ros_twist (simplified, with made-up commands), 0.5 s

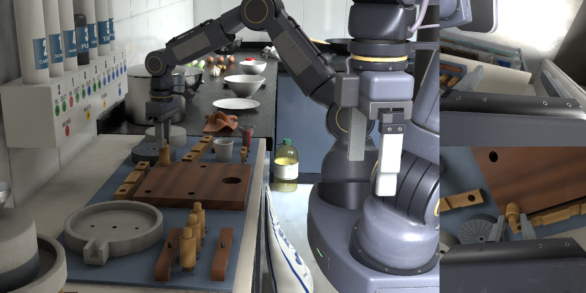R 516 -439 104, 0 0 -100, 41 91 0, 28. L 215 439 336, 0 0 -100, 0 100 0, 110. Base. Camera 423 1070 565, -4 -95 -30, -100 4 0

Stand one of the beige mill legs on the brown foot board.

right_twist: {linear: {x: -0.001, y: 0.000, z: 0.002}, angular: {x: 0.00, y: 0.00, z: 0.00}}
right_gripper: {position: 0.047}
left_twist: {linear: {x: 0.001, y: 0.000, z: 0.000}, angular: {x: 0.00, y: 0.00, z: 0.00}}
left_gripper: {position: 0.110}
cmd_vel: {linear: {x: 0.000, y: 0.000}, angular: {z: 0.000}}
